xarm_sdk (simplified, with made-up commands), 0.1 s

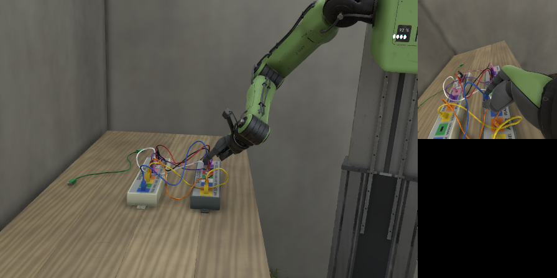R 132 -518 134, 17 -73 -66, -99 -13 -11, 2, tips 11 34 124, 17 58 126, 6 45 62, -10 44 55. Base. Camera 1277 -26 543, -89 -38 -27, -40 91 4
arm.set_servo_cartesian([131.6, -518.5, 134.3, -170.6, -48.2, -89.5])
arm.set_gripper_position(20)
arm.move_thumb(11.2, 34.0, 124.2)
arm.move_index(16.8, 57.7, 125.6)
arm.move_middle(6.2, 44.8, 62.5)
arm.move_ring(-10.0, 43.5, 55.4)
base.move(0.0, 0.0, 0.0)

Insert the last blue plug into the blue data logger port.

arm.set_servo_cartesian([131.6, -518.7, 124.6, -170.6, -48.2, -89.5])
arm.set_gripper_position(0)
arm.move_thumb(19.6, 66.1, 110.1)
arm.move_index(21.8, 26.7, 109.6)
arm.move_middle(6.2, 44.8, 62.4)
arm.move_ring(-10.0, 42.9, 55.7)
base.move(0.1, 0.0, 0.0)
